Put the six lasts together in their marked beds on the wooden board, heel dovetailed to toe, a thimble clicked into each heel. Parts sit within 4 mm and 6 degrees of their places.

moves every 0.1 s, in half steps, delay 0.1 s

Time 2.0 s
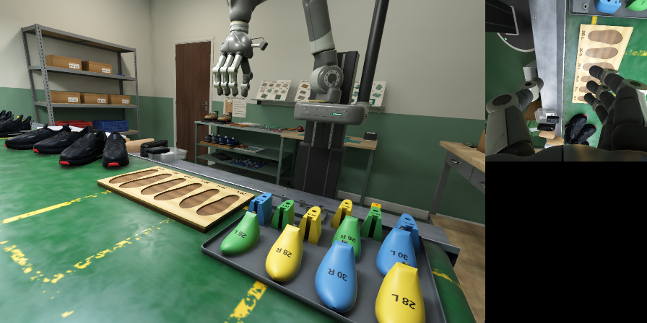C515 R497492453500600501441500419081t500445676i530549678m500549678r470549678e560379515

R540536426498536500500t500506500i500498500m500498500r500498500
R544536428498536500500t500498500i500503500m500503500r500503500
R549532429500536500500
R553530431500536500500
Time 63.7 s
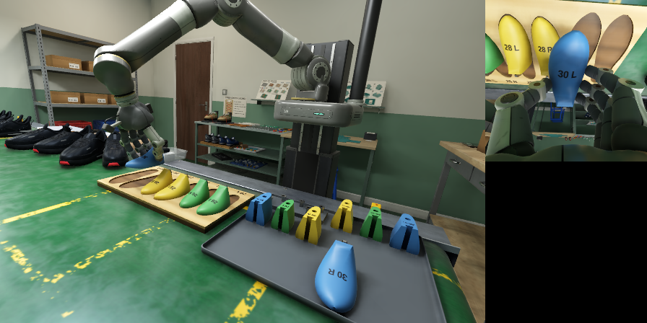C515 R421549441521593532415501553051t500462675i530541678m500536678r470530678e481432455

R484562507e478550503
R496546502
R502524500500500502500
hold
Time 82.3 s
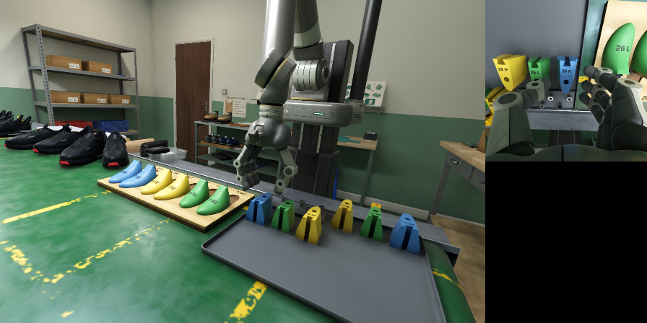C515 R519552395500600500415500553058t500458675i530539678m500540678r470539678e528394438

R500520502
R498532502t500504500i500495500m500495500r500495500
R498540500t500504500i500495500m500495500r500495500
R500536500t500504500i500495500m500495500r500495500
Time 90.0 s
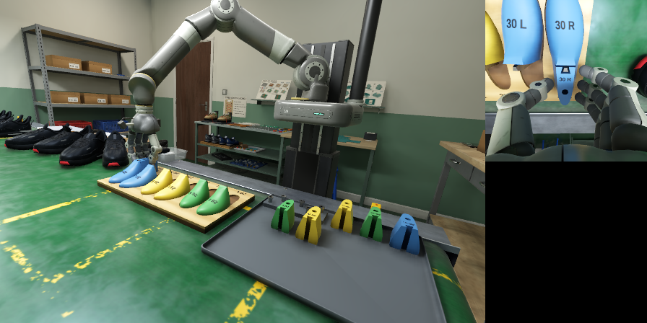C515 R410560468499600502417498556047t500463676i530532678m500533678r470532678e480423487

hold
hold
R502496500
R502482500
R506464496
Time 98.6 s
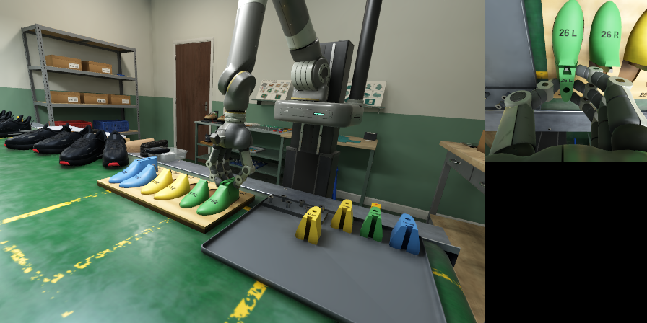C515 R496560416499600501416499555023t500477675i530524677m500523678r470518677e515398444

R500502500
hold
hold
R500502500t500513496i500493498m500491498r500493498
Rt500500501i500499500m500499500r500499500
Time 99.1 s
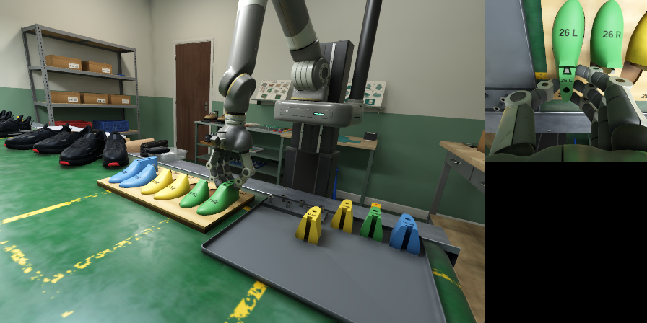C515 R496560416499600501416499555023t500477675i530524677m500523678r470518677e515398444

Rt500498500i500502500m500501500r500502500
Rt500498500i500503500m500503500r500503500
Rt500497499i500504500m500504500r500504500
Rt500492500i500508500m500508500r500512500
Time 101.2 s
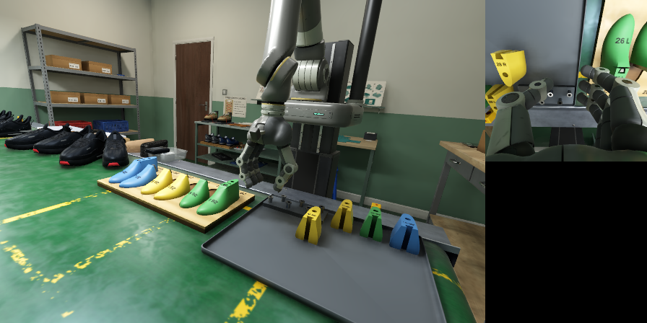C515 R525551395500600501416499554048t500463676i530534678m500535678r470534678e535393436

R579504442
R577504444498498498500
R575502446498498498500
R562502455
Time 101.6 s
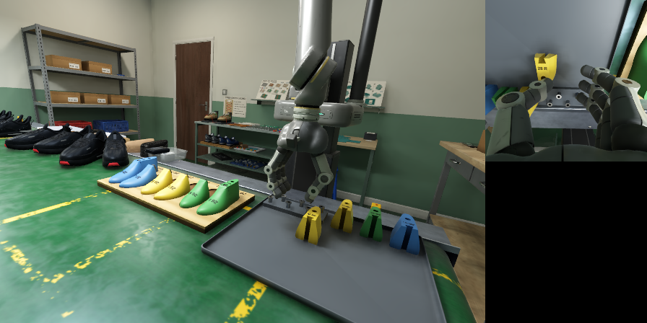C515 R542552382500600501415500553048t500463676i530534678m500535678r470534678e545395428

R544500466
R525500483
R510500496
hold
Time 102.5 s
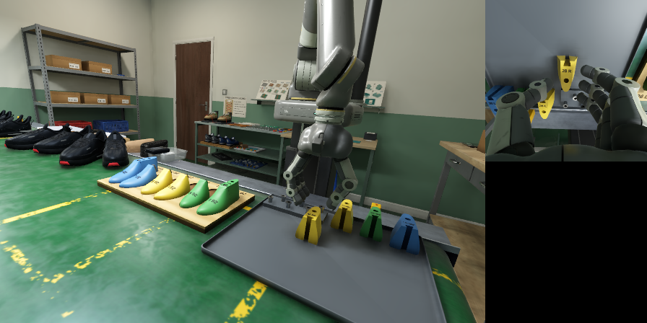C515 R549553378500600500415500553048t500464676i530534678m500534678r470534678e548397425

R500534500t500504500m500495500
R500538498t500504500i500496500m500495500r500496500
R500534500t500504500i500496500m500495500r500496500e493524478
R500526500t500504500i500496500m500495500r500496500
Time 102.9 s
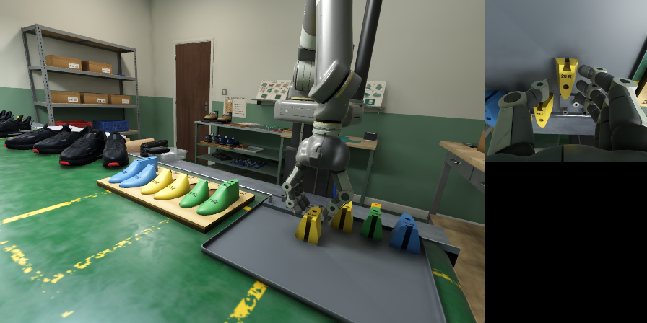C515 R548560377500600500415500553036t500468675i530529678m500528678r470528678e547402419

R500512500t500504500i500496500m500495500r500496500
Rt500504500i500496500m500495500r500496500
R502500500t500504500i500496500m500499500r500496500
Rt500504500i500496500r500496500
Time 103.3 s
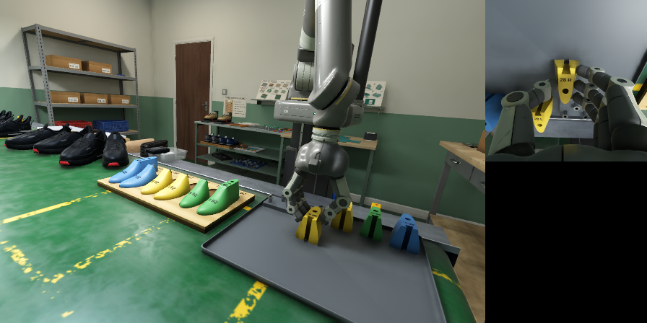C515 R548562377500600500415500553029t500472676i530525678m500525679r470524678e547403418

R500502500500498500500t500499500i500501500r500496500
Rr500496500
Rt500505499i500497500m500496499r500498500
Rt500517495i500491498m500491498r500494498
Rt500527490i500486496m500486496r500489496
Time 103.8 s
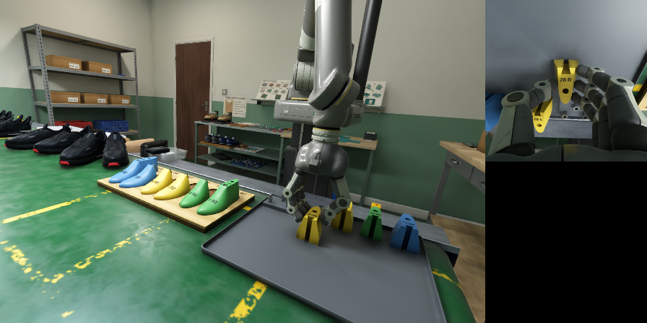C515 R548562377500600500415500552029t500473676i530525678m500525678r470521678e547403418

R500498500t500528488i500485495m500485495r500487495
R500482500t500528488i500484495m500484495r500486495
R500462500
R500434502m500483494
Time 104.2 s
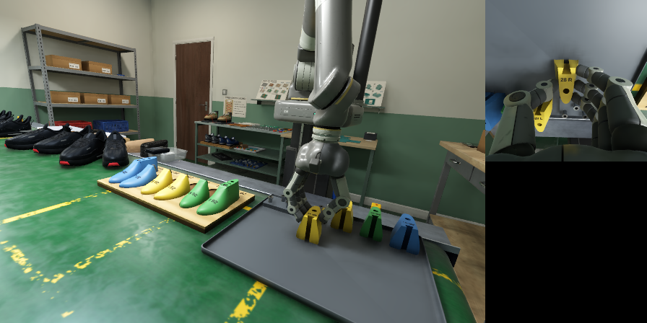C515 R548560377500600500415500552026t500475675i530524678m500524678r470521678e548400421

R496414504
R477416515
R455432528
R432460543
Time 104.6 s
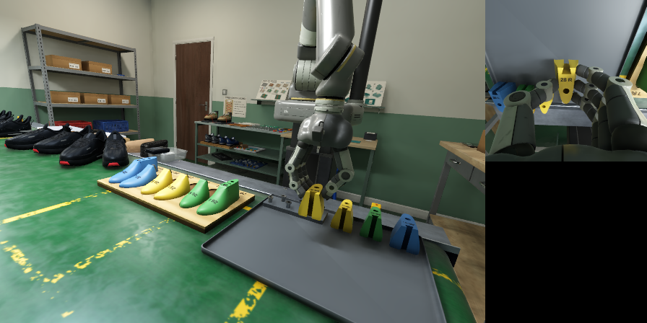C515 R545543380500600500415500552025t500475675i530524678m500524678r470521678e547389435

R419488554
R413500558e454492534
R413500558
R413500558
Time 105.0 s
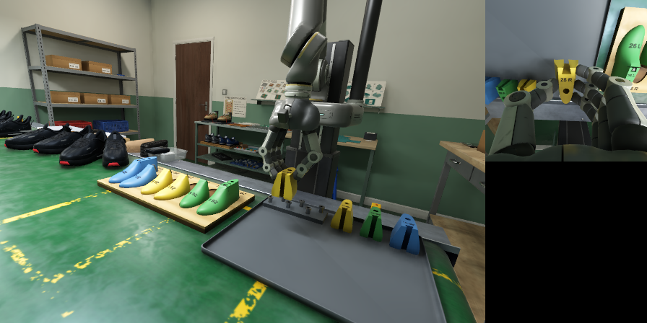C515 R528540391500600500415500552025t500475675i530524678m500524678r470521678e538387444

R413500558
R413498556
R413498558
R413498558
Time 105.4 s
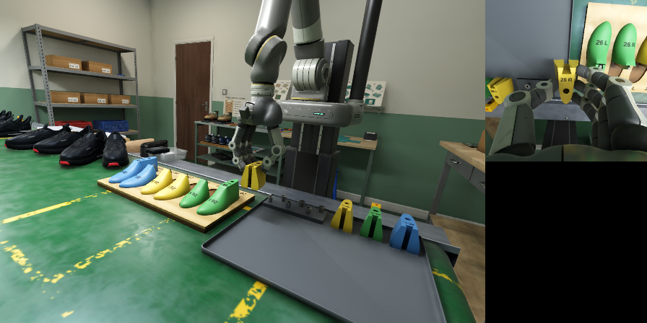C515 R508540404500600500415500552025t500475675i530524678m500524678r470521678e530386451

R415500556
R415500556e460506536
R413500558
R413498558
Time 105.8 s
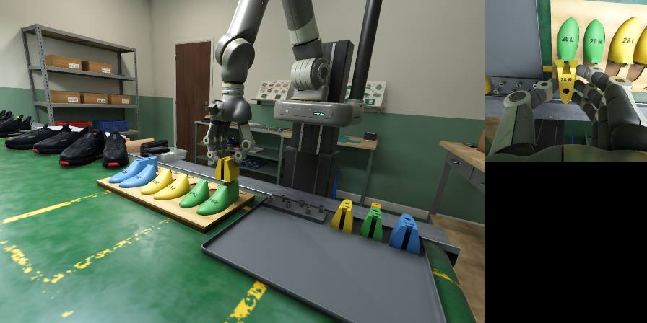C515 R489540417500600500415500552025t500475675i530524678m500524678r470521678e521387459

R413498558
R413498556
R413500558
R415500558
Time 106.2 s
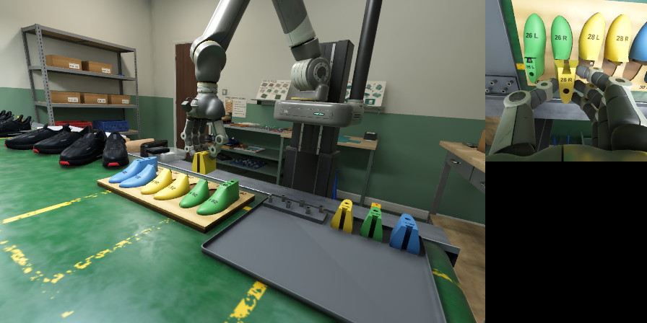C515 R470540430500600500415500552025t500475675i530524678m500524678r470521678e513390466

R417500556e462518534
R423504552e462522532
R426506548e465522526
R444504537e473518519
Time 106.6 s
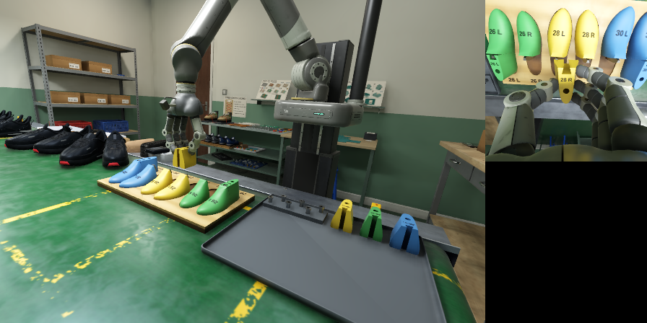C515 R452541442501600500415501552025t500475675i530524678m500524678r470521678e504395473

R463502526500502502500
R481502513
hold
Ri500483494
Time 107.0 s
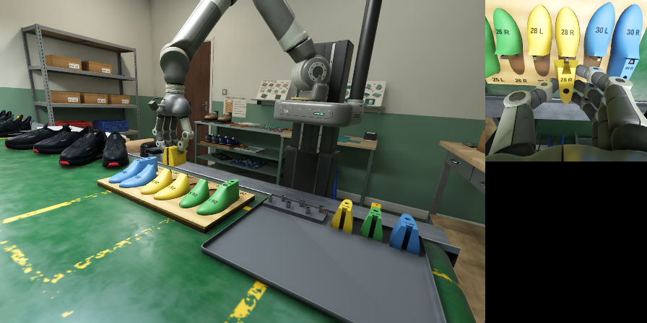C515 R445542447500600500415500553025t500475675i530524678m500524678r470521678e502397475

hold
hold
hold
hold
R500508502502500502500
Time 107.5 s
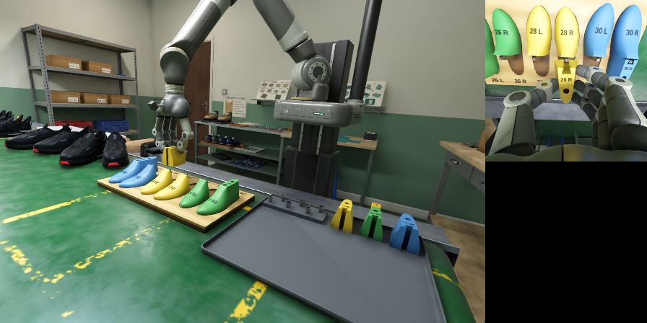C515 R445541447500600500415500553025t500475675i530524678m500524678r470521678e502397475

R500516502
R500522502
R498526502
R500538500500502502500
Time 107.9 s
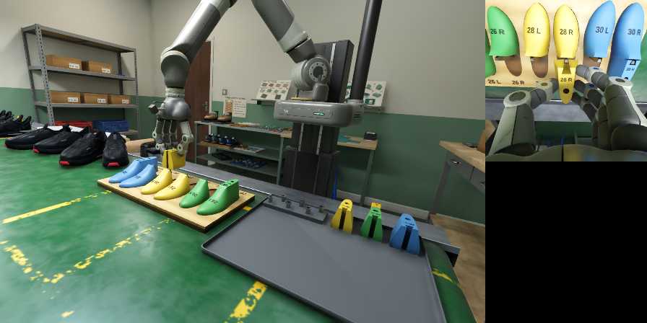C515 R444545447499600501415499553025t500475675i530524678m500524678r470521678e500399473

R502546498500504502500
R502548498
R500542500500502500500
R500534500
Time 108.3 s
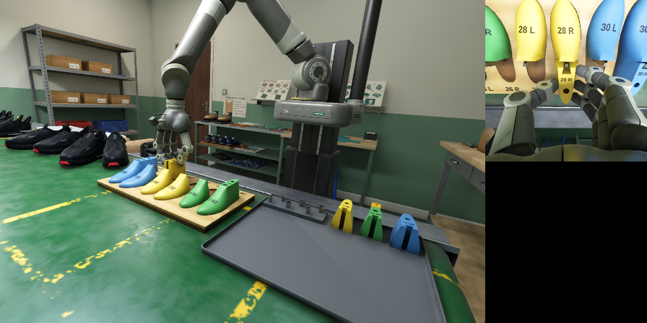C515 R445556447499600501416498555025t500475675i530524678m500524678r470521678e494405470

R502524500
hold
R500502500
hold
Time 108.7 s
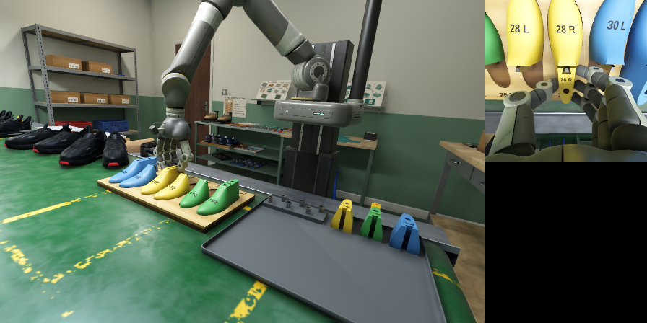C515 R445560447499600501416498555025t500475675i530524678m500524678r470521678e493407469

hold
Rt500520492i500487496m500488496r500489496
Rt500507498i500496499m500496499r500496499
Rt500499500i500501500m500501500r500501500
Rt500498500i500502500m500502500r500502500
Rt500497500i500503500m500503500r500503500
Rt500496500i500504500m500504500r500504500
Rt500490500i500509500m500509500r500512500
Rt500490500i500507500
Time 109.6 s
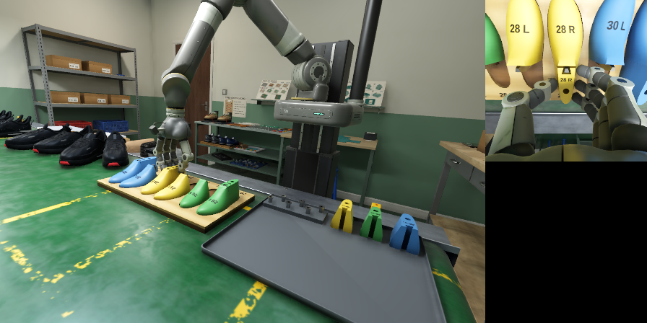C515 R445560447499600501416498555034t500471676i530528678m500528678r470525678e493407469

Rt500494500
hold
hold
hold
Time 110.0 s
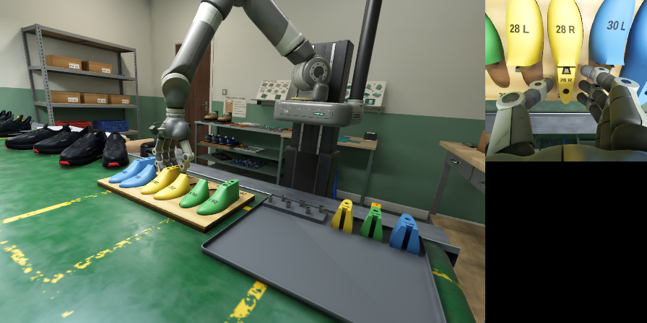C515 R445560447499600501416498555048t500464676i530534678m500535678r470535678e493407469

R502498500
R502482500
R506466498
R529456487
R559456475
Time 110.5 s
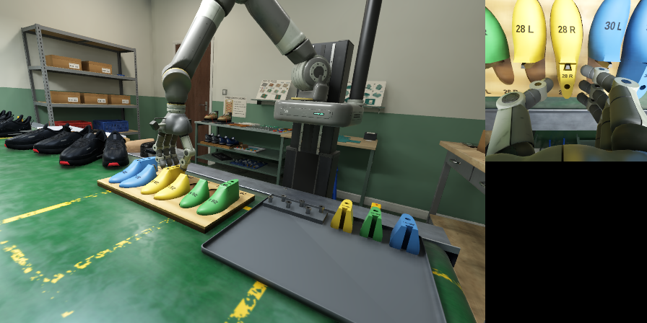C515 R447554446498600501416498555048t500464676i530534678m500535678r470535678e497402469

R582472466
R594492461e541472476
R598502459
R598502459500498498500
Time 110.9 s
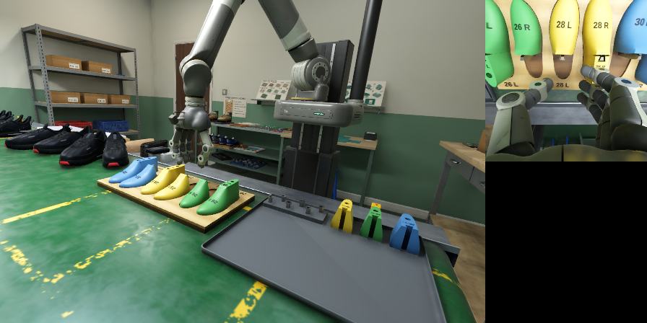C515 R467550438498600501416498555048t500464676i530534678m500535678r470535678e508395464

R598502459
R598502459
R598502459
R598502459
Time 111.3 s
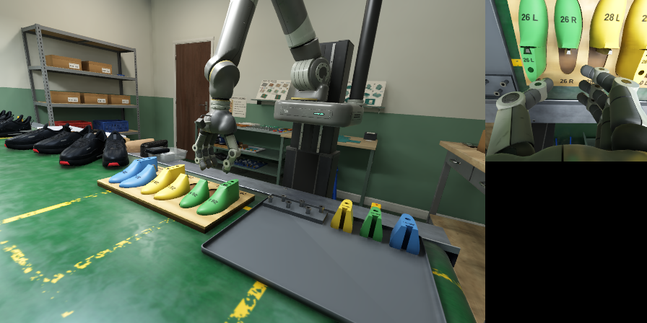C515 R489551428498600501416498554048t500464676i530534678m500535678r470535678e518391455

R598500459
R598500461
R598502459500498498500
R598502459
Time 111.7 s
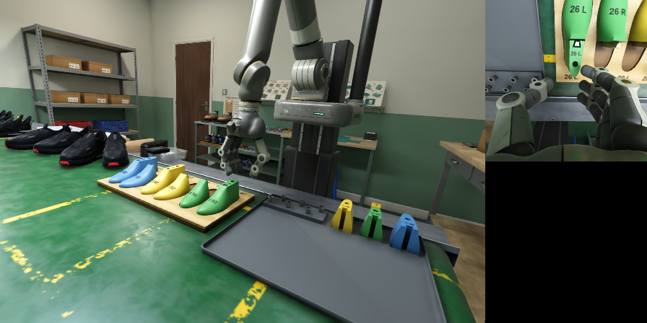C515 R511551419499600501416498554048t500464676i530534678m500535678r470535678e530389446

R598502459
R598502461498500498500e549498474
R598500459e549498476
R598500459e555500475
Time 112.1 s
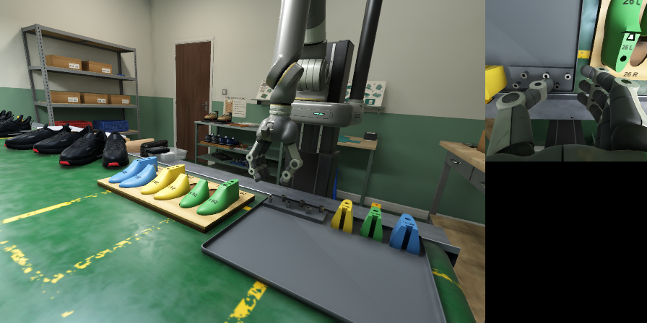C515 R532551410499600500416499554048t500464676i530534678m500535678r470535678e543388439

R598502459500498498500e559502475
R598502461e559504475
R598500459e559504477
R596502459
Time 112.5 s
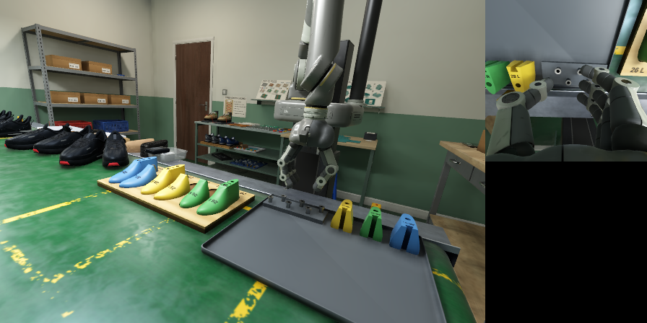C515 R554551401499600500415499553048t500464676i530534678m500535678r470535678e557389433

R594502461
R590500461
R569500473
R545502482
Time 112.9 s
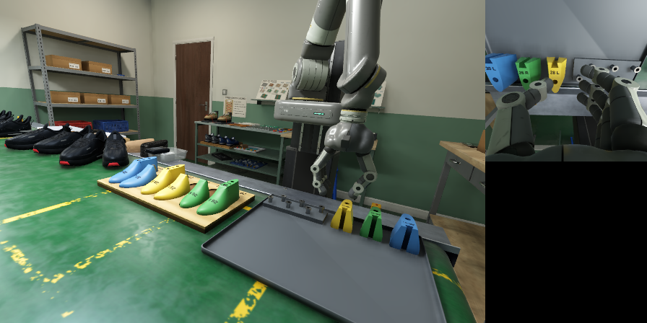C515 R573552394499600501415499553048t500464676i530534678m500535678r470535678e569391430

R522500491498498498500
hold
hold
hold
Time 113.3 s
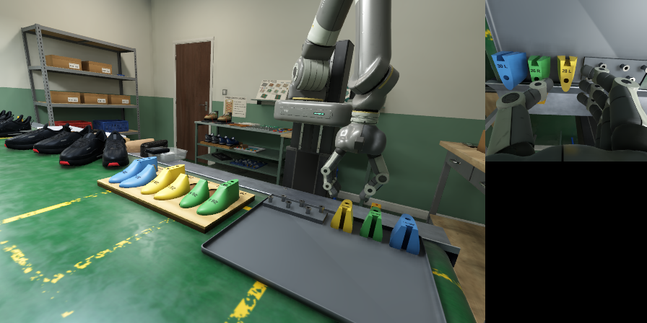C515 R576552393500600500415500552048t500464676i530534678m500535678r470535678e571391430

hold
R500510500t500505500i500495500m500494500r500495500
R500522500
R500534500i500495500r500495500
